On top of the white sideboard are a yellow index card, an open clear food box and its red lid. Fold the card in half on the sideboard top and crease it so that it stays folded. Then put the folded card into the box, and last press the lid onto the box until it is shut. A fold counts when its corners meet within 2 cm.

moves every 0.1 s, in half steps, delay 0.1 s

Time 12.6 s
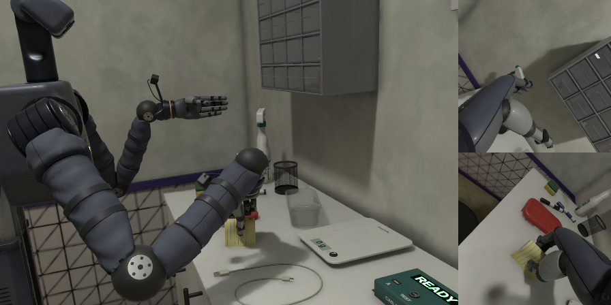C514 R496606471501600501477499597001t516541622i524557625m506556624r490543556l478542551e453589398 L484535563591498458458496409096t515512623i521394624m504394625r487393622l472396602e389603576

Rm500498500
Rt500502500i499498500m500498500
Rt500503499
Ri500498499m500498499
Rt500503499i500498499m500498499
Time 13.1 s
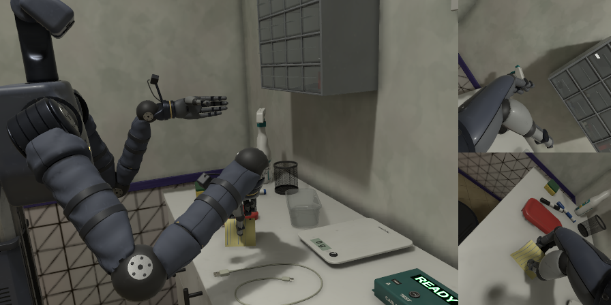C514 R496606471501600501477499597000t515542623i523556625m506554624r490543556l478542551e453589398 L484535563591498458458496409096t515512623i521394624m504394625r487393622l472396602e389603576

hold
hold
R500504500t500502500i500499500m500499500
R500508500t500494501i500506501m501506501r500499502l500500501
R500508500t500482502i501516501m501517501r500498506l501498505
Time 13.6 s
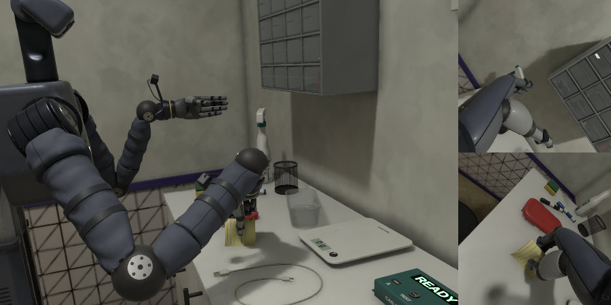C514 R496606471502600501477499597000t515542623i523556625m506554624r490543556l478542551e452589398 L484535563591498458458496409096t515512623i521394624m504394625r487393622l472396602e389603576

R500506500t500475502i500520501m500521501r500497508
R500502500i500516500m500517500
R498498500r500499505l500500502
R500494500r500500502l500500502
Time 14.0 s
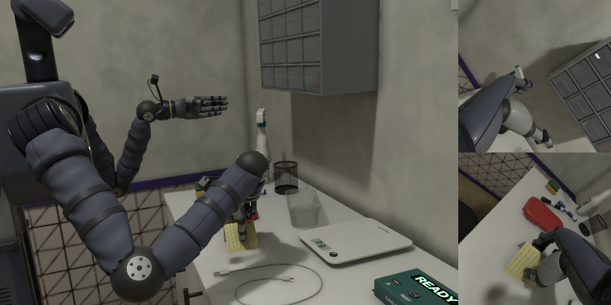C514 R496607471501600501477499597042t515519625i524576625m506575625r490540564l479540556e452589398 L484535563591498458458496409096t515512623i521394624m504394625r487393622l472396602e389603576

R500494500r500500502
Rl500500502
hold
hold
R500496500t500506499i500496500m500496500l501499501
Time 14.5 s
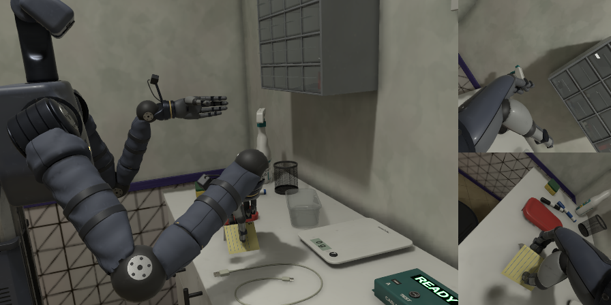C514 R496606471501600501477499597046t515516625i524577625m506577625r490540566l478540559e452589398 L484535563591498458458496409096t515512623i521394624m504394625r487393622l472396602e389603576

Ri500495500
R500496500m500496500
Rt500504500i500495500m500496500
R500496500i500495500m500496500
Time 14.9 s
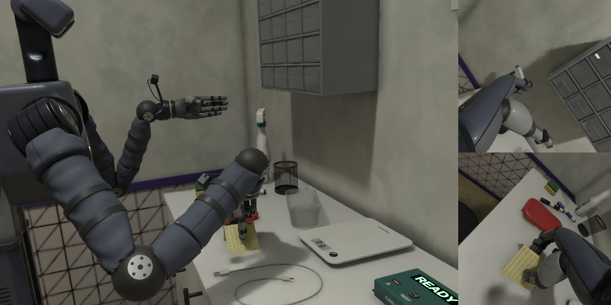C514 R496606471501600501477499597036t515522624i523573625m506573625r490540566l479539560e453589398 L484535563591498458458496409096t515512623i521394624m504394625r487393622l472396602e389603576

R500496500m500496500
R500494500t499500500i500499500m500500501
R500494500t500505499i500498499m500498499r500501498l500500499
Rt500501500i500499500m500499500r500500499l500501500
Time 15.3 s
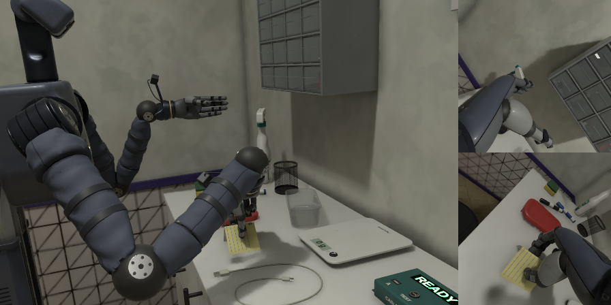C514 R496605471502600501477499597030t515524624i523568625m506569625r490540566l479539560e453588399 L484535563591498458458496409096t515512623i521394624m504394625r487393622l472396602e389603576

Rt500505499i500497499m500497499r500500498l500500499
Rt500506499i500497500m500497500r500500497l500500497
Rt499500500i500501500m500500501r500500501l500499500
Rt500503500i500499500m500499500r500501500l500500499
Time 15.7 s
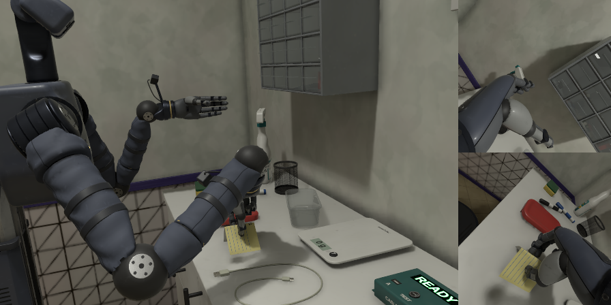C514 R496604471502600501477499597021t515530623i523565625m506566625r490540564l479539558e453588399 L484535563591498458458496409096t515512623i521394624m504394625r487393622l472396602e389603576

Rt500496501i500502500m500502500r500500502l500500502
Ri500501501m500501500r500500501
Rt500502501i500497501m500496501
R500496500m500496500
R500494500i500494500m500495500
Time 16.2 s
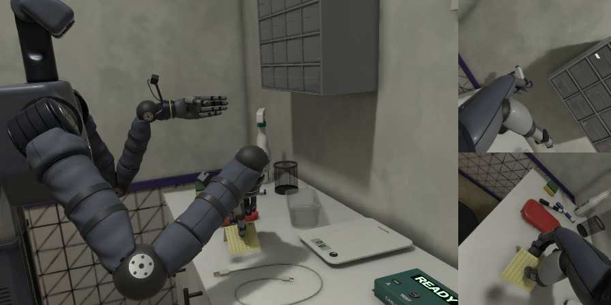C514 R496604471501600501477499597023t515528624i524566626m506566626r490540566l478539559e453588399 L484535563591498458458496409096t515512623i521394624m504394625r487393622l472396602e389603576

R500494500t500505500i500494500m500494500
R498496500t500505500i500494500
R498496500t500505500i500494500m500495500
R500496500i500498500m500498500
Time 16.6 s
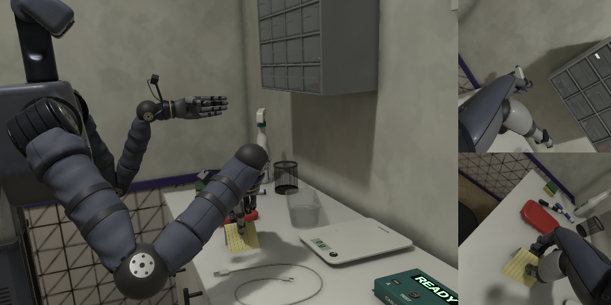C514 R496603471502600501477499597010t515534625i524559626m506559626r490540566l478539559e454588398 L484535563591498458458496409096t515512623i521394624m504394625r487393622l472396602e389603576

R500494500t500505499i500496499m500497499
R500494500t500509497i499494498m500495498r500500497l501500497
hold
Rm500496499r500500497
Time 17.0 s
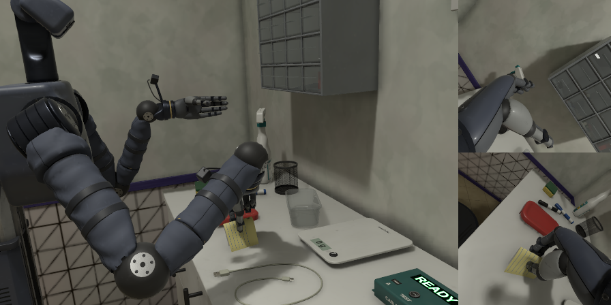C514 R496602471501600501477499597000t515540623i523553625m506555624r490540564l479539558e454588399 L484535563591498458458496409096t515512623i521394624m504394625r487393622l472396602e389603576

Rr500500497l501501497
Rr500500497
hold
Rt500503500r500500497l500500498
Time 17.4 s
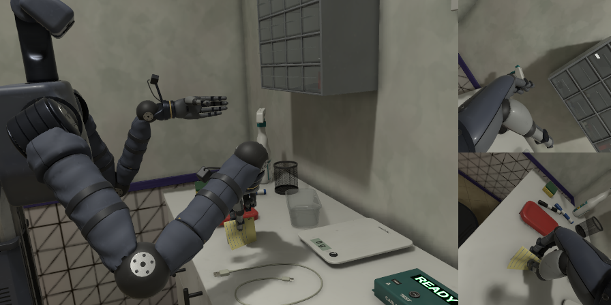C514 R496602471501600501477499597000t515540623i523553625m507553624r490540561l479540555e454588399 L484535563591498458458496409096t515512623i521394624m504394625r487393622l472396602e389603576

R500498502504500501500t500502500i500499500m499500500r500501498l500501498
R499494504518500503500t500501500
R499492506529500507500r499502500l500501500
R497496504533500508500t500500499i500499500r499501501l500500502
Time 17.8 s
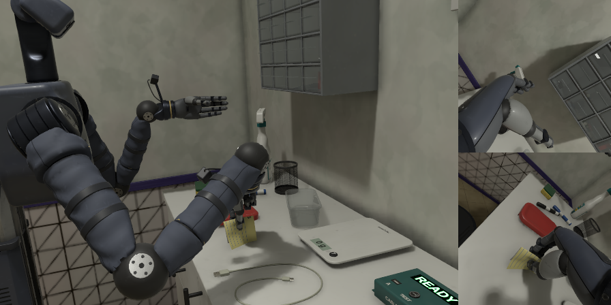C514 R496601472500599510477490597000t515540624i523553625m506554624r491541559l479541553e452590398 L484535563591498458458496409096t515512623i521394624m504394625r487393622l472396602e389603576

R500502500533500508500t500499500m501500500r500500502l500499503
R500508498533500508500r500499503
R500510498533500506500l500499502
R500510500533502506500r500500502l500500502
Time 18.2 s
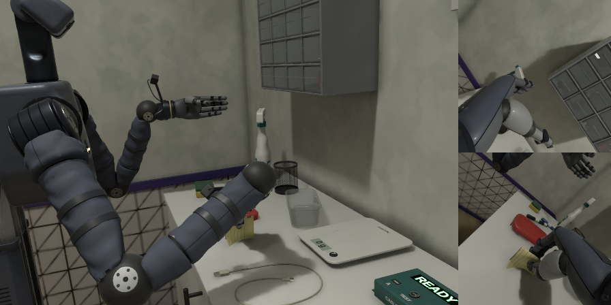C514 R496602473493593535478464591000t515539624i523553625m506554624r490541561l479540555e444594398 L484535563591498458458496409096t515512623i521394624m504394625r487393622l472396602e389603576

R500512500533500508500i500501500r500500502
R500512500533500508500
R500510500527500507500l501500501
R500506500514500502500r500500501
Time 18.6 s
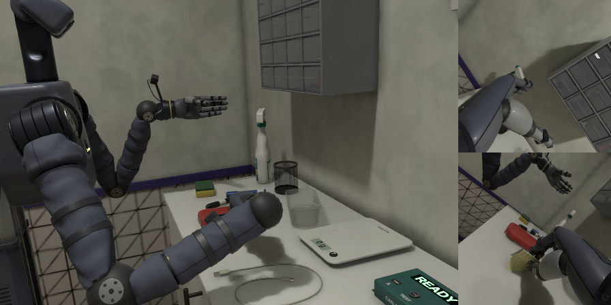C514 R496604474488581558482441579000t515539624i523553625m507554624r490541563l478540557e439599401 L484535563591498458458496409096t515512623i521394624m504394625r487393622l472396602e389603576

Rt500499500
hold
hold
Rt500501500
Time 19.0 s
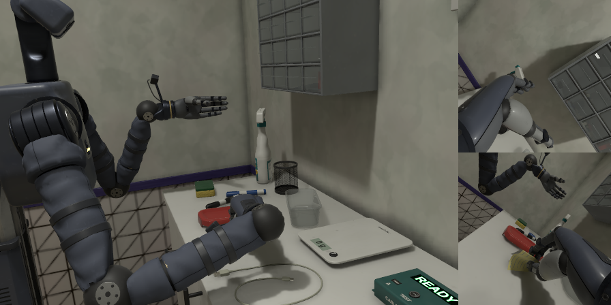C514 R496604474488579560482438577001t515538624i523554625m507554624r490541564l479540558e438599402 L484535563591498458458496409096t515512623i521394624m504394625r487393622l472396602e389603576

Rt500502500i500499500
Rt500503500r500500499
R501506496t500501500
R502512490t500498500i500503500m500503500r500500501l500499501
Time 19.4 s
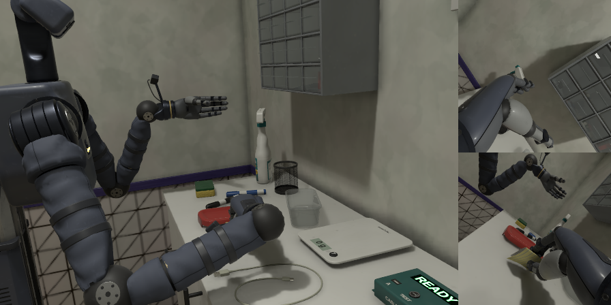C514 R496604474488579560482439577000t515540624i523553625m507554624r490541564l479540558e438599401 L484535563591498458458496409096t515512623i521394624m504394625r487393622l472396602e389603576

R502516488t500496500i500505500m500504501r500500502
R502516488l500500502
R502516490l500500501
R502516490
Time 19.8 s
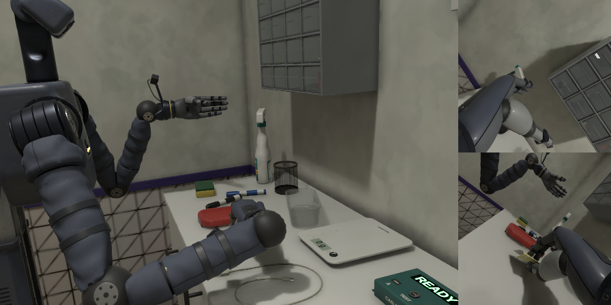C514 R496608472488579560482438577006t515536624i523558625m507558625r490541565l479539559e437600401 L484535563591498458458496409096t515512623i521394624m504394625r487393622l472396602e389603576

Rm500501500
hold
R500500500
hold
Rt500496500i500503500m500503500
R501500496488500498500t500488500i500512500m500511500
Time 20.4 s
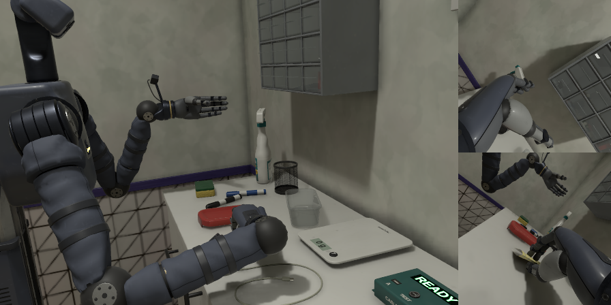C514 R496609471488579560482439577008t515536624i523558625m507559625r490541566l479539559e437600401 L484535563591498458458496409096t515512623i521394624m504394625r487393622l472396602e389603576

R501498492474500495500t500488500i500512500m500512500
R502496490469500492500
R502498490469500492500
R501496492469500492500t500497501
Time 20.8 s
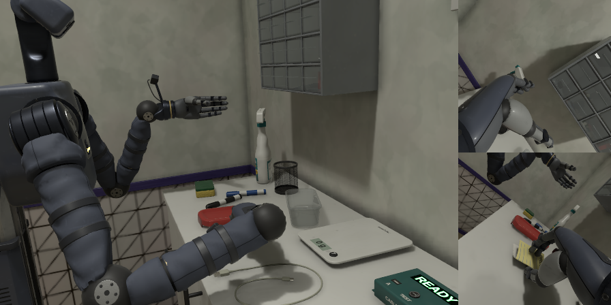C514 R497609468492589545479455587031t515524624i523570625m507570625r490541566l479539559e441596396 L484535563591498458458496409096t515512623i521394624m504394625r487393622l472396602e389603576

R501494496468500494500
R500492500468500494500
R500490502469500492500
R500486502469500492500t500501500
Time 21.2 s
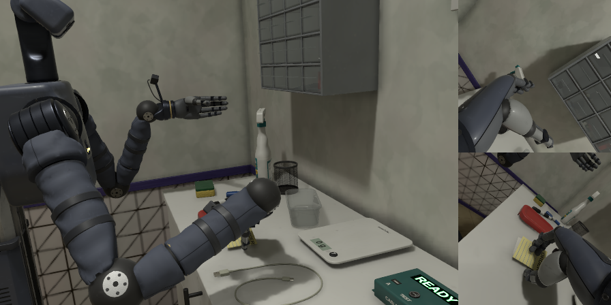C514 R497608467497598522478478595034t515522625i523570625m507571625r490541566l479539559e446591394 L484535563591498458458496409096t515512623i521394624m504394625r487393622l472396602e389603576

R500482502471500493500
R499476504471500493500
R497474506473500493500
R499482504482500497500
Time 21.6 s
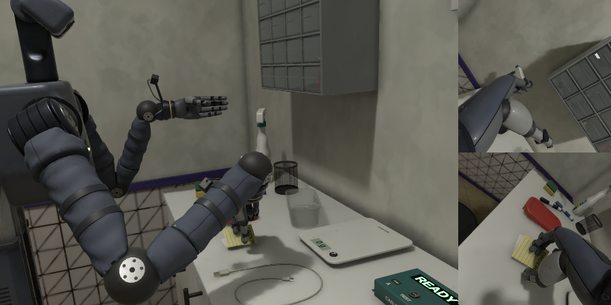C514 R497604467503600499477502597033t515523625i523570625m507571625r490541566l479539559e454586396 L484535563591498458458496409096t515512623i521394624m504394625r487393622l472396602e389603576

R500492500
hold
R498500500500500500500
hold
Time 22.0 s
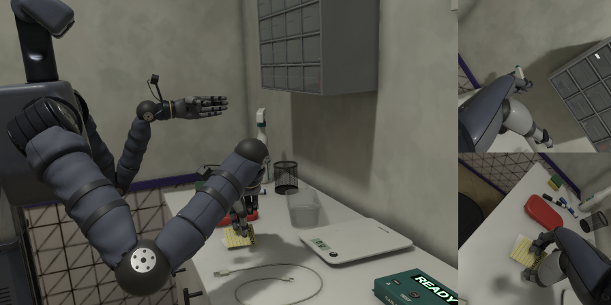C514 R497602467503600494477507597033t515523625i523570625m507571625r490541566l479539559e455585396 L484535563591498458458496409096t515512623i521394624m504394625r487393622l472396602e389603576

R500500500
R495502491
R489504480498498500500
R486504473
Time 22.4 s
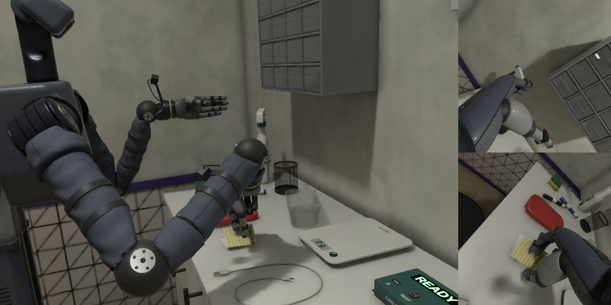C514 R497603465504600493477508597033t515523625i523570625m507571625r490541566l479539559e454585394 L484535563591498458458496409096t515512623i521394624m504394625r487393622l472396602e389603576

R486504475498498500500
R491518484
R497534495
R498538500
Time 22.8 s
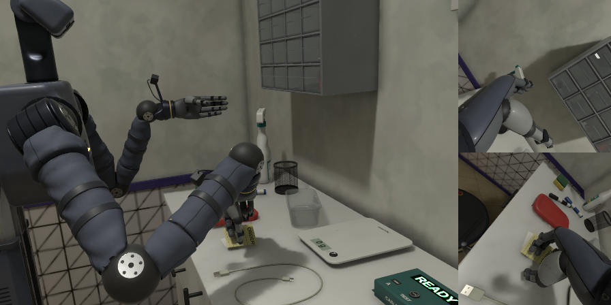C514 R494606461504600492476509597033t515523625i523570625m507571625r490541566l479539559e450586391 L484535563591498458458496409096t515512623i521394624m504394625r487393622l472396602e389603576

R500532500
R500526500
R500522500
R500520498
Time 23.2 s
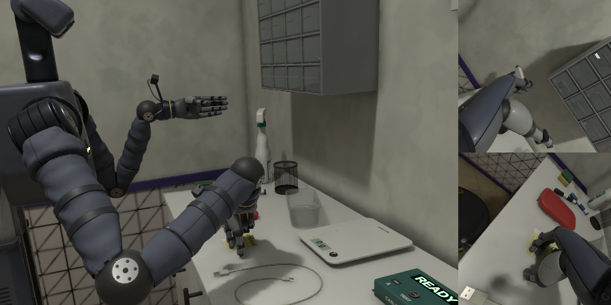C514 R494612461504600493476508597032t515523625i523569625m507570625r490541566l479539559e449587391 L484534563591498458458496409096t515512623i521394624m504394625r487393622l472396602e389603576

R501518496i501502501
R501506496i501503502m500503501
R501492496i501504502
R500474498
